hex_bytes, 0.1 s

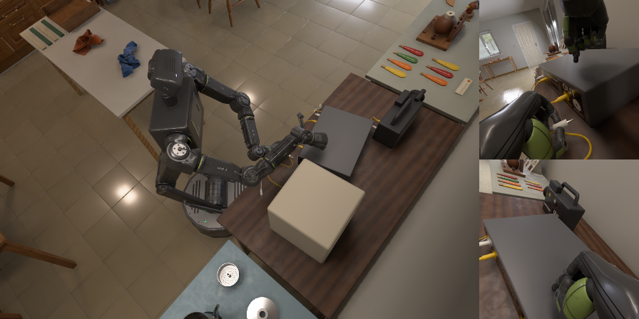R 206 1376 827, -1 97 24, 100 0 3, 0, tips 21 44 80, 17 47 124, 6 44 75, -10 41 66, -22 39 60. L 64 1466 813, 48 87 -9, -63 28 -73, 0, tips 18 -36 106, 18 -56 108, 7 -45 62, -10 -43 56, -22 -42 51. Base. Camera 1501, -12 87 48, 99 14 0

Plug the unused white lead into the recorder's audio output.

800800800800800800FFF8008008008008008008008008008008008008008008007F179E82788079A784FFF8008198278007E68268008008007F47F47F0800800800800800800
